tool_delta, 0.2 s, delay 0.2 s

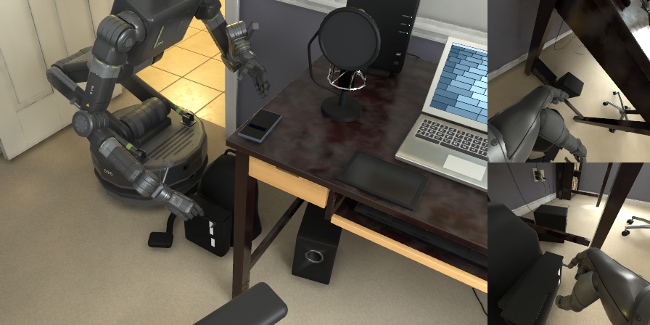R -160 1245 1208, 27 87 42, 84 0 -54, 41, tips 15 8 124, 15 85 126, 6 43 74, -10 40 66, -21 39 60. L 54 867 1463, -17 39 -90, -83 -56 -9, 96, tips 15 12 123, 21 -106 124, 4 -106 125, -13 -107 122, -28 -104 102. Camera 1506, 1 64 77, 100 -2 0

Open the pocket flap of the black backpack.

R497501519500500500499t500501500i500500500m500500500r500500500l500500500 L499500500500500500500
